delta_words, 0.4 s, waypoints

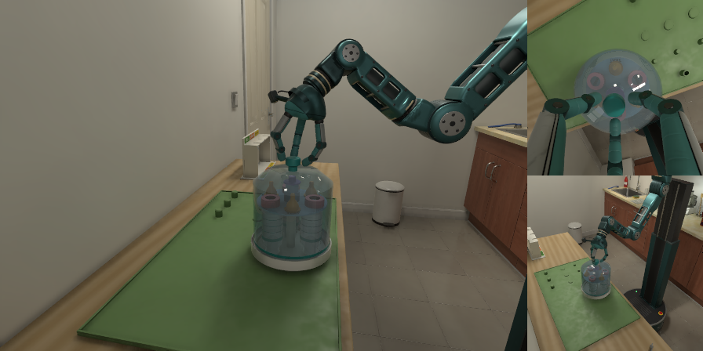R 71 165 686, -19 98 4, 90 16 41, 46, tips 0 -32 152, 27 16 153, -27 15 152. Base. Camera 421, 0 30 96, 100 1 0

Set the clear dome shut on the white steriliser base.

R right 64 up 36 near 2 ccw 2 tipleft 4 open 20t500488500i511506500m489506500 B500500500
